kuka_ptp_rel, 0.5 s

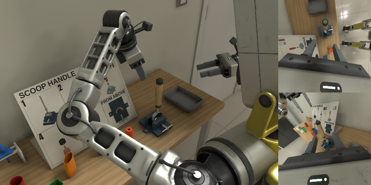R joints -27 92 26 127 -31 24 -57, 417 -185 258, 50 83 -25, 85 -53 -7, 50. L joints 96 27 -59 84 -78 103 -40, 470 69 317, 4 -38 -92, -97 20 -12, 56. Torso joints 380. Base. Camera -121 462 769, 66 -44 -61, -55 -83 0

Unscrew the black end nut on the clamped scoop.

R: PTP_REL {A1 -36.06, A2 13.92, A3 22.80, A4 -4.52, A5 51.61, A6 -3.83, A7 -58.65}
L: PTP_REL {A1 7.87, A2 -8.70, A3 -12.37, A4 -6.58, A5 1.73, A6 -0.44, A7 -4.22}
